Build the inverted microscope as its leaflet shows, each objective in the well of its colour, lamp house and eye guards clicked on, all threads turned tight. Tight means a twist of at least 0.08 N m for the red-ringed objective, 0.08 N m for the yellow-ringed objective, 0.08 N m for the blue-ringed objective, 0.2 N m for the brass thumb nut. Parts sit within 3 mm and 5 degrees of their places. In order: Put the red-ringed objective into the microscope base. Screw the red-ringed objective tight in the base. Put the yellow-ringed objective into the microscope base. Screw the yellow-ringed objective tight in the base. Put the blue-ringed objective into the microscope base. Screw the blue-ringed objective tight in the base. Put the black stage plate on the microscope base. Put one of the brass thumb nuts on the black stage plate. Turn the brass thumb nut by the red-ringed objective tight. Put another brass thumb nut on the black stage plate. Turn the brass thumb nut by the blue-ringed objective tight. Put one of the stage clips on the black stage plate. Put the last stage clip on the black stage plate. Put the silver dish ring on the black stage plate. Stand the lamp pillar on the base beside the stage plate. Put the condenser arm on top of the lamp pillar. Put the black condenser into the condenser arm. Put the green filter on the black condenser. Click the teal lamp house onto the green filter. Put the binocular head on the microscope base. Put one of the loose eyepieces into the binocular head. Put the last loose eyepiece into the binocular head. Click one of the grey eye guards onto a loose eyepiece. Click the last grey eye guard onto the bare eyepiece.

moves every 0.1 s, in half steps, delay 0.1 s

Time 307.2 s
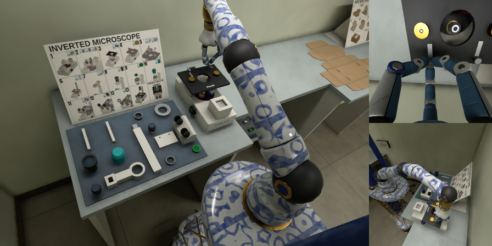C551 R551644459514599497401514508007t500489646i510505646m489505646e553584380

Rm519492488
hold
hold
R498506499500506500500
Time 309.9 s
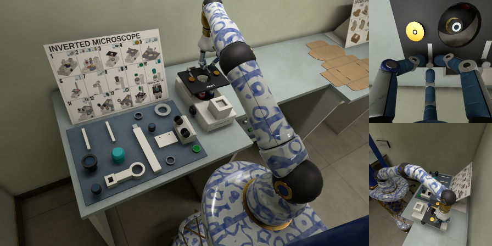C551 R550650459513599497402513512032t500475646i520511645m479512646e551585380

Rt500481500i530518497m483510500
Rt500484500i528517497m486508500
Ri521513497
Ri512508499
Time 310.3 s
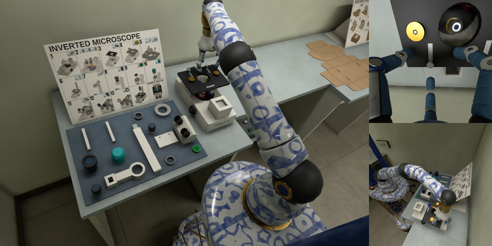C551 R550650459513599497402513512085t500454647i551530643m461523647e552585380

Ri504503501
Ri495497503
Ri488492504
R500498500i485491503
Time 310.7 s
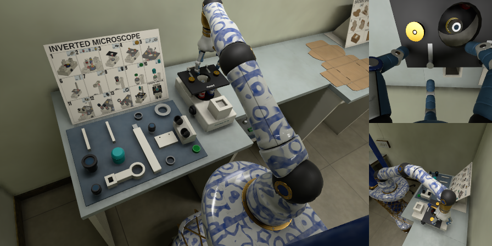C551 R550650459513599497402513512093t500451647i558533644m458524647e551585380

Ri484491502
Ri485494501
R499498502i485495501
Ri486497500
